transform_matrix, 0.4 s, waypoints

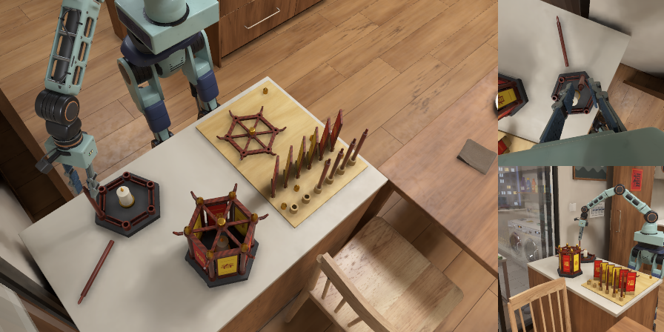R 383 -525 202, 10 -14 -99, -82 -57 0, 34. Base. Camera 1036 -583 1190, -37 37 -85, 66 75 4
matrix: 0.565 -0.819 0.097 0.383 -0.807 -0.574 -0.139 -0.525 0.170 0.000 -0.985 0.202; gripper: 0.034
base: 0.000 0.000 0.000

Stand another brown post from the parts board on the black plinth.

matrix: 0.572 -0.814 0.101 0.403 -0.802 -0.581 -0.140 -0.491 0.173 -0.001 -0.985 0.252
